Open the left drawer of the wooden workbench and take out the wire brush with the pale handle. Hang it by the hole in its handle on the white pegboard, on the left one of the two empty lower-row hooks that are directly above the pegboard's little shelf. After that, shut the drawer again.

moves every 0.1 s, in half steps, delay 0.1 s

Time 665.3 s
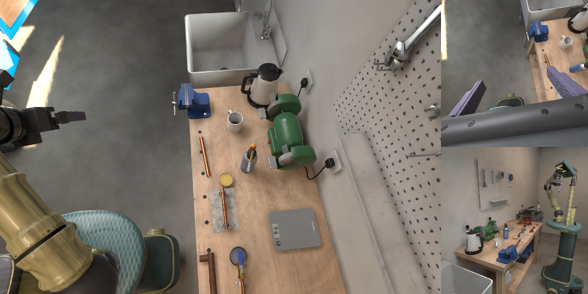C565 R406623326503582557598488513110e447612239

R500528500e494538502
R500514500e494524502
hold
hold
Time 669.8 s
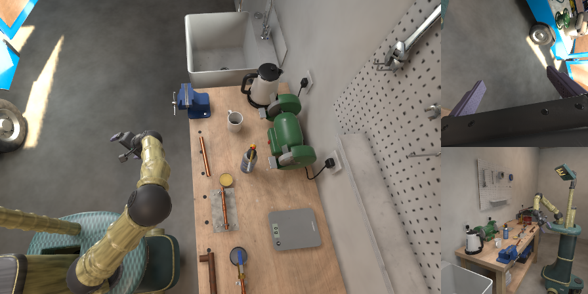C565 R404725352432571516436431534110e461641279

R527528489491470479500
R527528489491468479500
R527530492491466479500
R525532493491466479500
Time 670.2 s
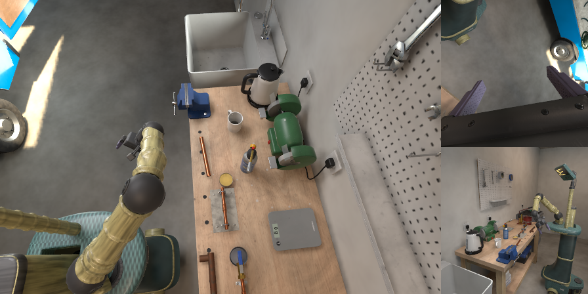C565 R410731349442582496419444520110e456642286

R525534496493468480500
R526534498493468480500
R527536499493468480500
R526536501493466480500
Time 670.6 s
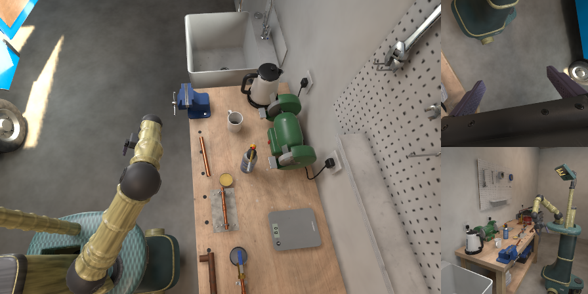C565 R416739349459588478409458501110e452646295

R526534501493466480500
R528536501493466480500
R530536503493468480500
R530536503493468480500
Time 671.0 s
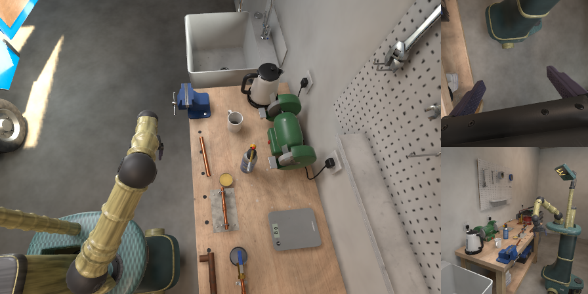C565 R422747349479591465407471480110e447652304

R528534504493468480500
R529534505493466480500
R529536505494466479500
R529538508494468479500
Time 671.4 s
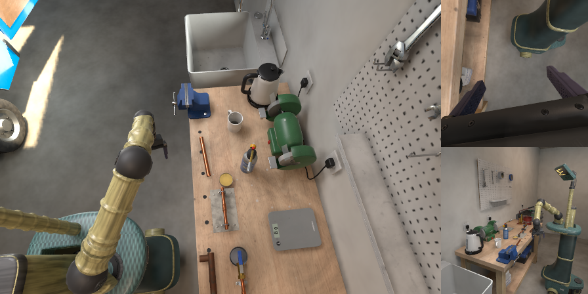C565 R429755350502590457411482458110e441658312

R529538508494468479500
R527538509494468479500
R527538509494466479500
R526538511494466479500
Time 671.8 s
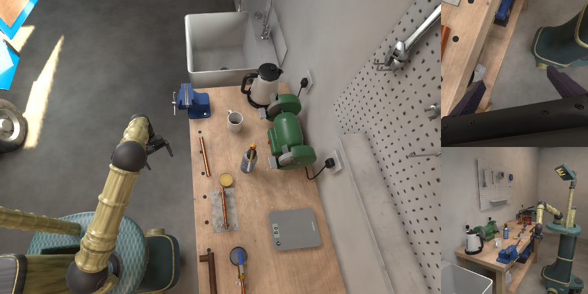C565 R435763352527586457422493438110e435663318

R525540513494466479500
R525542513494468479500e475536524
R525542516495468481500
R526544518495466481500
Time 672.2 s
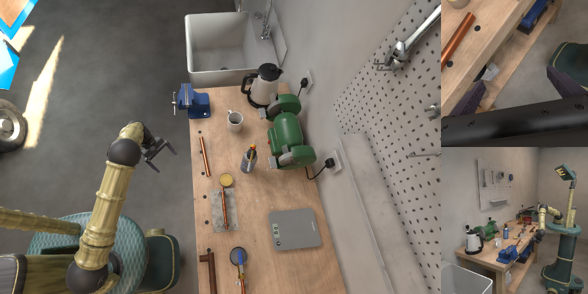C565 R441772354550578462439501420110e429671324

R527546519494466479500
R527546519494468479500
R530546520494468479500
R531548521494466479500
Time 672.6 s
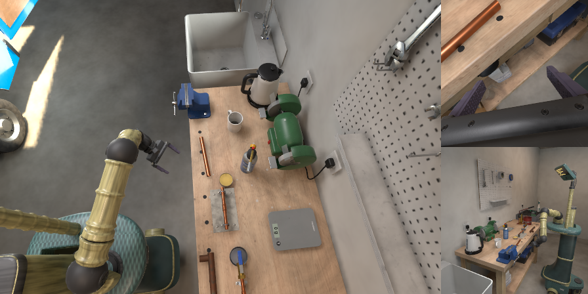C565 R447782359569567474461504408110e422680329

R528550524495466481500
R527548522495468481500
R527548522494468479500
R524548525494466479500
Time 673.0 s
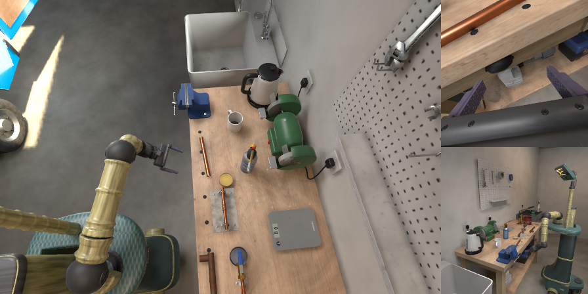C565 R453793364583555490486504401110e416692333

R519540521495470484500
R514530515497478487500
R507518510498486491500e495528504
hold
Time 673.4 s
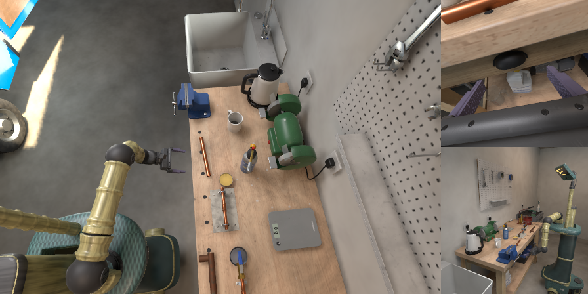C565 R458802368590544507508501400110e411704334

hold
hold
hold
R502500499
R508504501
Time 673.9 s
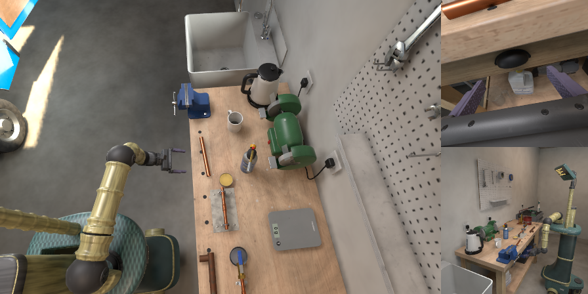C565 R458803369590542509510500401110e411705334

R517512502500500497500
R532522506500500493500
R542530508501500492500
R547532509501500492500
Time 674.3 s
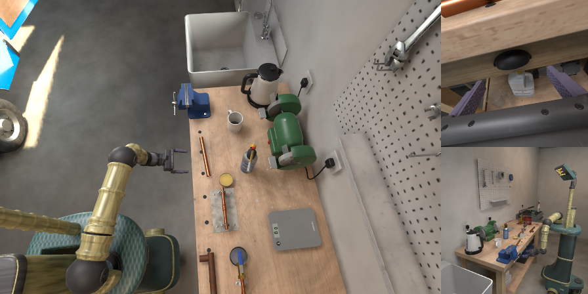C565 R462805369591540509510500400110e412710334

R549530508501500492500
R546522508
R542516506500498497500
R538510504
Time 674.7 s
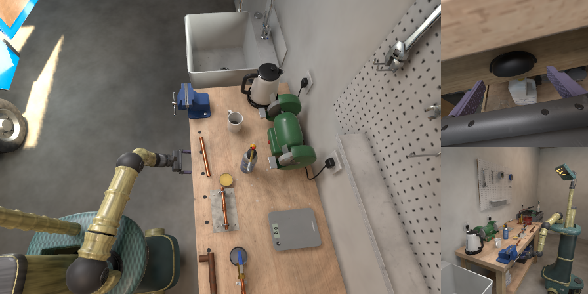C565 R472812371593535509509500400110e416720333

R532506503
R524504502
R516502501
hold
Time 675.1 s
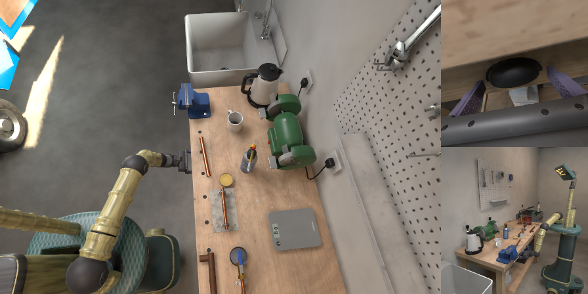C565 R480814372593534510510500401110e419723332

hold
R500500500500500500460
R500500500500500500460
R500500500500500500460
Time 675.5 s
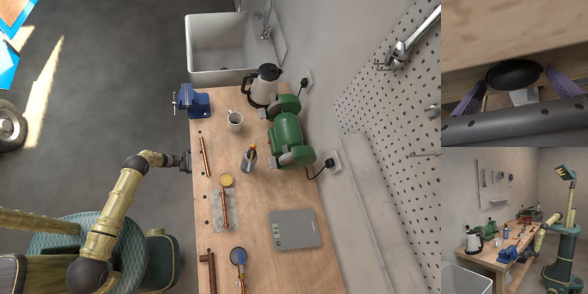C565 R480814372593534510510500401095e420724331

R499500498500500500490
R499500498500500500490
R499500498500500500490
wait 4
R496500498
R490500497
R478500497
R464500495
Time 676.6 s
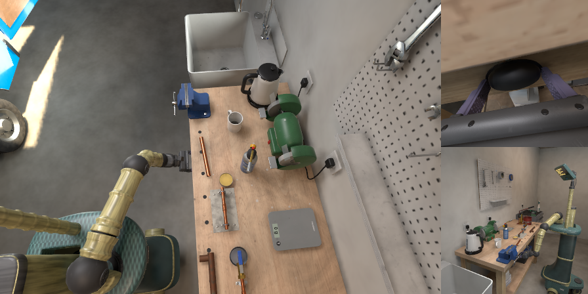C565 R481814372593534510511500401092e420724332

R444500493e476496505
R430500491e469492506
R416500492e458494507
R410500491
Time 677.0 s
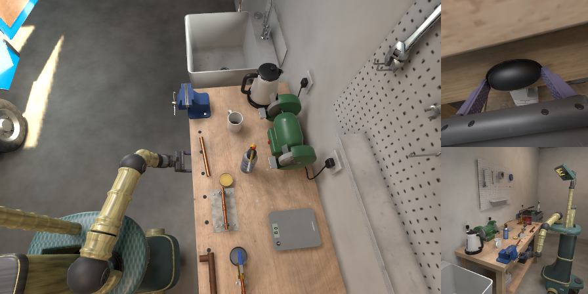C565 R472814371594534510510500401092e416723332

R410500491
R410500491
R407500490
R407500490
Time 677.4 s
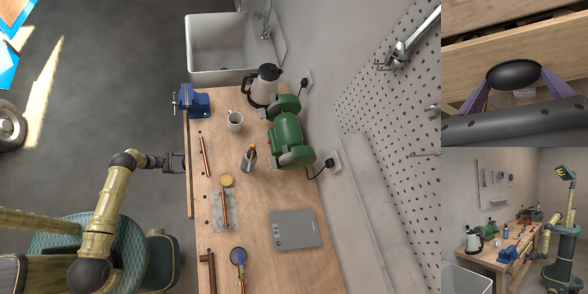C565 R455814370594534510510500401092e405722334

R404500490
R402500490e452504496
R407500490
R413500491
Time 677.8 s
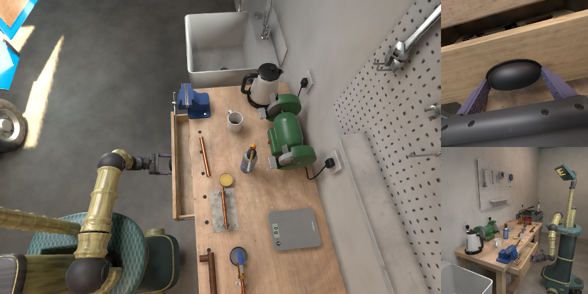C565 R436814368594534510510500401092e395722333

R414500493
R414500493
R422500494
R435500494
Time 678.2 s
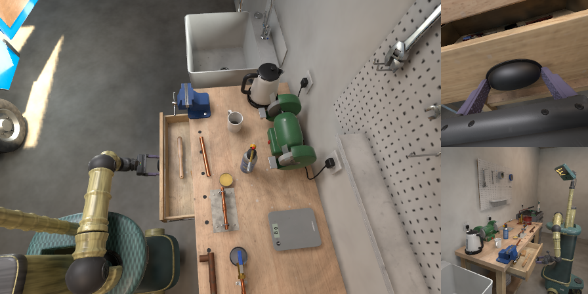C565 R420814366594534510510500401092e385724332

R452500496
R466500498
R479500499
hold
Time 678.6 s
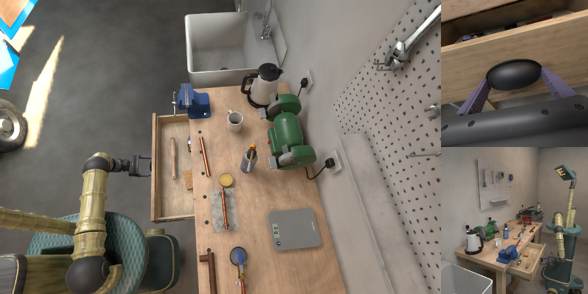C565 R411814365594534510510500401092e379725330

hold
R490500500500500500518
hold
hold
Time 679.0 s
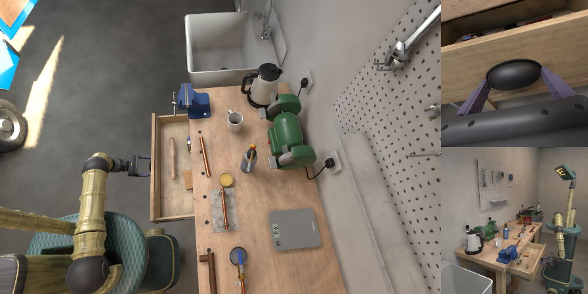C565 R410814365594534510510500401100e379725330

hold
R500498500
R497490500501502504500
R492478499499506508500e514468509
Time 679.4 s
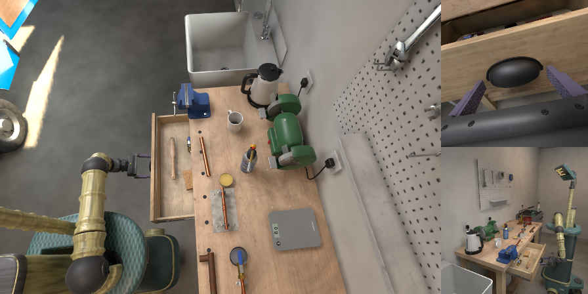C565 R409814365594534510510500401110e378725330

R486462498498510514500e523448513
R481452495499514518495
R481442495501518522500
R486440495501524524490
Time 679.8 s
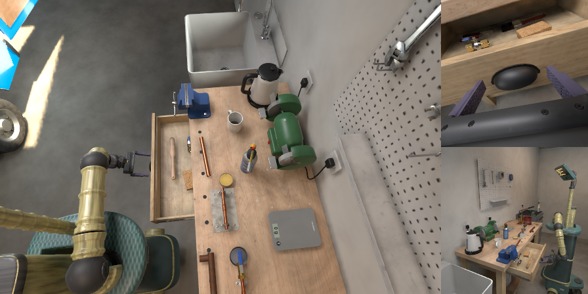C565 R406806364590543503503500400110e382714332

R496444498504528525500
R506454498504530522495
R514462499505532519500
R518466501506534518495
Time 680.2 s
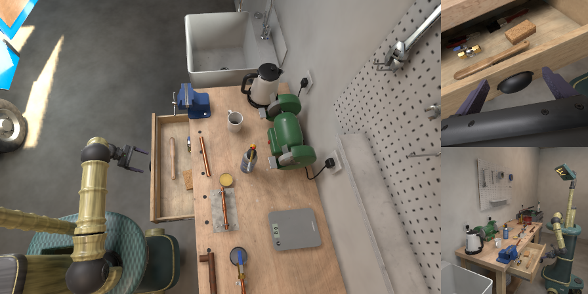C565 R405795364580558488484502401095e391699334

R520468503505534516500
R518468504505534516494
R520472503507534515500
R522476503507534515493e556484495
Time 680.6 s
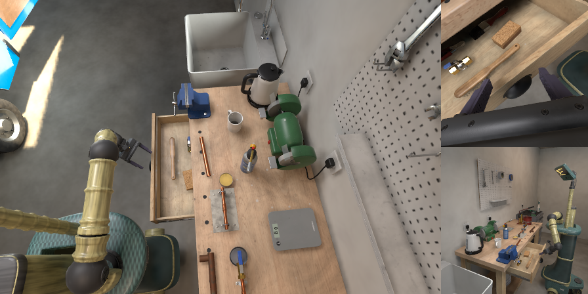C565 R409787364567569471459502409084e402693334

R526486505507534512500
R530496507507534510493
R535508506508536504500
R539516508507536500494
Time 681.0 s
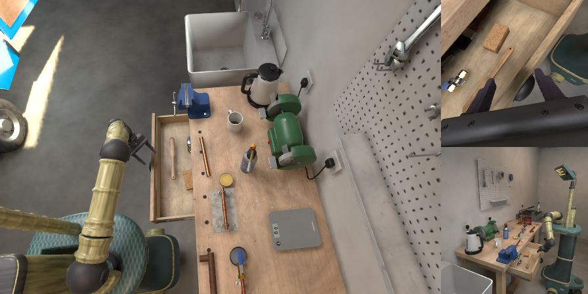C565 R415784365551577460437502423070e412691333

R543522510507536500500
R543522510509538498493
R543524507509538498500
R542524508507536500493
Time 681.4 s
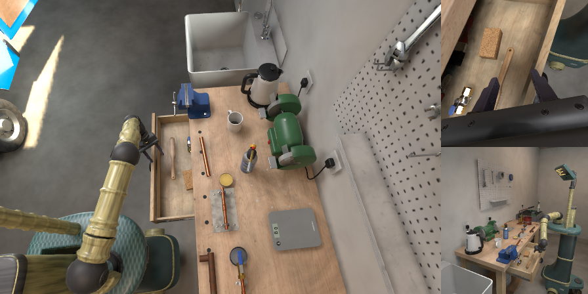C565 R424788367538579452418506444057e419698333

R541524511507536500500
R541522511508536497500
R537520509508534497500
R530518510506528498500
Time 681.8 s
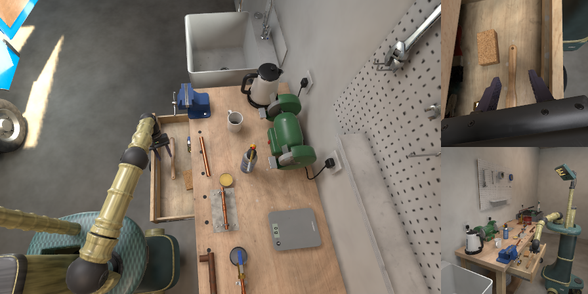C565 R433793370525582448405509469050e424707332

R522512506504518499500
R515508503503512500500
hold
hold
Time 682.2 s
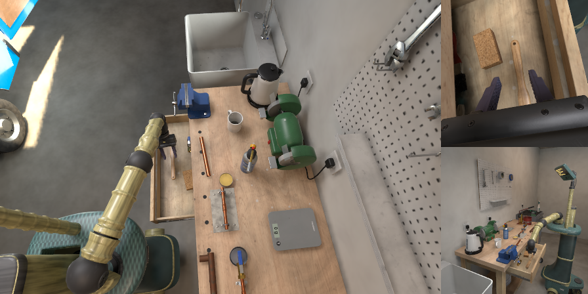C565 R438796371517583447402510485050e427714331

hold
R500500500
R500502500
R499512496
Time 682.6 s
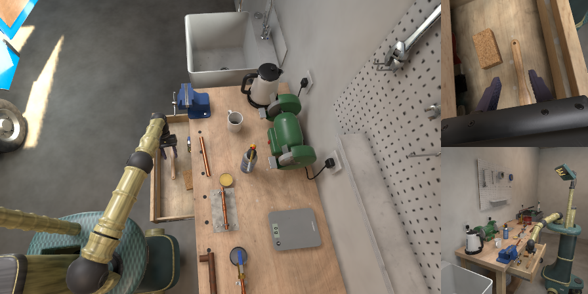C565 R439797371516583447402510486050e427714331

R500526490
R501546484500502500500
R500562480
R500560477
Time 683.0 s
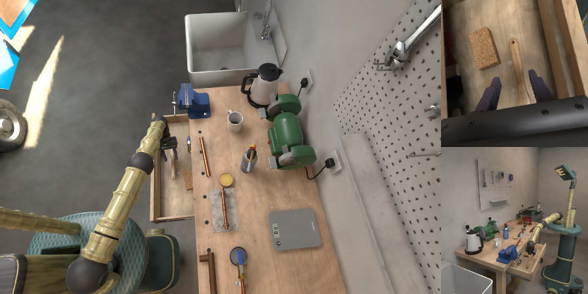C565 R439802369516583447401510486050e427718331

R501550479
R504538479
R504532479
R506524485
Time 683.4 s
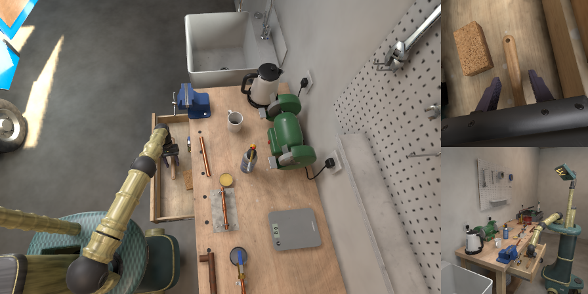C565 R439814365516583447401510487050e428723330

R503516490
R499506496
hold
hold
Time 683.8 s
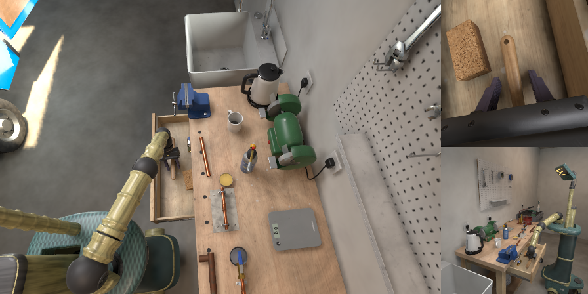C565 R440818362516583447401510486050e429724329

R500498500500500500460
R500500500500502500460e506504495
R500500500500502500460
hold
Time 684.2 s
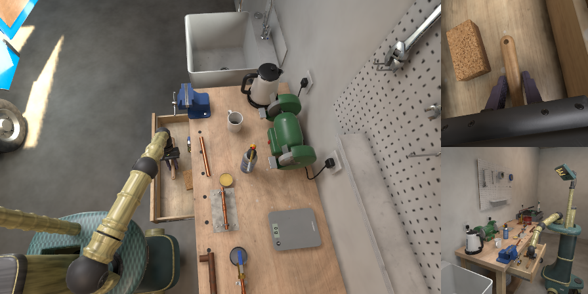C565 R440818362516583447401510487021e430724329

hold
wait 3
R500496500
R500490500e502488499
R500478500e502476499
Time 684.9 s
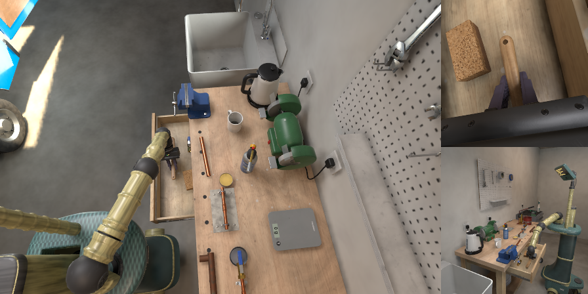C565 R440818362516583447401510487021e430724329

R500466500e502464499
R500456500e503454500
R500450500e506448501
R500452500e503450500
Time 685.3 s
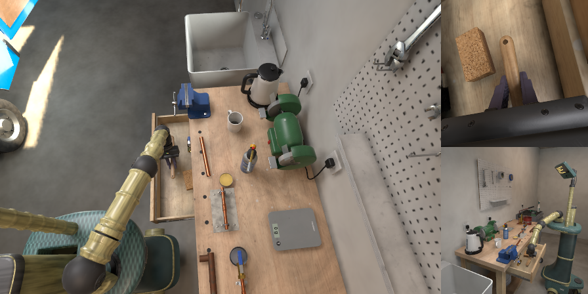C565 R440811362516583447401510487021e430717329

R500458500e500456500
R500464500e500462500
R500468500e502468499
R500464500e502464499
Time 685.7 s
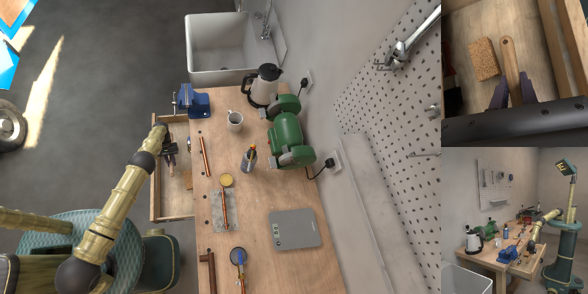C565 R440801362516583447401510487021e431708329

R500460500e502458499
R498462501e500460500
R498468501e500468497
R500464500e502464499
